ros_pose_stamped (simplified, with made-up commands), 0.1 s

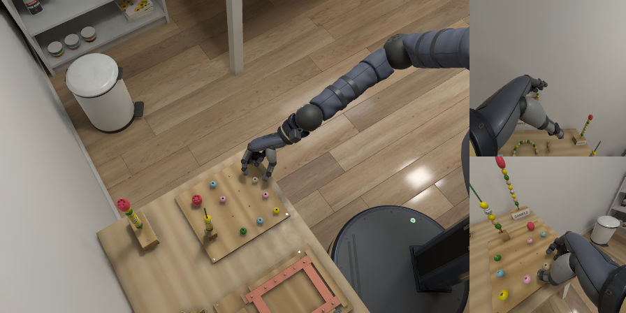R 576 -139 43, 19 64 -74, 96 -29 0, 25, tips 15 19 124, 15 75 126, 6 43 74, -10 40 66, -21 39 59. L 479 311 411, 75 -54 -38, -66 -62 -42, 96, tips 15 12 123, 21 -106 124, 4 -106 125, -13 -107 122, -28 -104 102. Base. Camera 595 351 1154, 3 -44 -90, -100 -2 -3
right_pose: {position: {x: 0.5757, y: -0.1392, z: 0.0432}, orientation: {x: -0.751, y: -0.555, z: -0.288, w: 0.214}}
right_gripper: {position: 0.0250}
right_thumb: {thumb_x: 0.0152, thumb_y: 0.0190, thumb_z: 0.1245}
right_index: {index_x: 0.0149, index_y: 0.0748, index_z: 0.1256}
right_middle: {middle_x: 0.0064, middle_y: 0.0432, middle_z: 0.0742}
right_ring: {ring_x: -0.0098, ring_y: 0.0403, ring_z: 0.0659}
right_little: {little_x: -0.0213, little_y: 0.0391, little_z: 0.0593}
left_pose: {position: {x: 0.4787, y: 0.3106, z: 0.4106}, orientation: {x: 0.709, y: -0.432, z: 0.556, w: 0.040}}
left_gripper: {position: 0.0960}
left_thumb: {thumb_x: 0.0150, thumb_y: 0.0120, thumb_z: 0.1231}
left_index: {index_x: 0.0211, index_y: -0.1056, index_z: 0.1242}
left_middle: {middle_x: 0.0040, middle_y: -0.1062, middle_z: 0.1253}
left_ring: {ring_x: -0.0126, ring_y: -0.1069, ring_z: 0.1215}
left_little: {little_x: -0.0282, little_y: -0.1044, little_z: 0.1022}
base: {forward: 0.0000, left: 0.0000, turn_left: 0.000}

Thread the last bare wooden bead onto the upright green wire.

right_pose: {position: {x: 0.5761, y: -0.1381, z: 0.0398}, orientation: {x: -0.751, y: -0.555, z: -0.287, w: 0.214}}
right_gripper: {position: 0.0249}
right_thumb: {thumb_x: 0.0151, thumb_y: 0.0193, thumb_z: 0.1245}
right_index: {index_x: 0.0151, index_y: 0.0753, index_z: 0.1255}
right_middle: {middle_x: 0.0057, middle_y: 0.0438, middle_z: 0.0741}
right_ring: {ring_x: -0.0099, ring_y: 0.0402, ring_z: 0.0656}
right_little: {little_x: -0.0211, little_y: 0.0391, little_z: 0.0593}
left_pose: {position: {x: 0.4789, y: 0.3107, z: 0.4104}, orientation: {x: 0.709, y: -0.432, z: 0.556, w: 0.040}}
base: {forward: -0.0003, left: 0.0000, turn_left: 0.000}
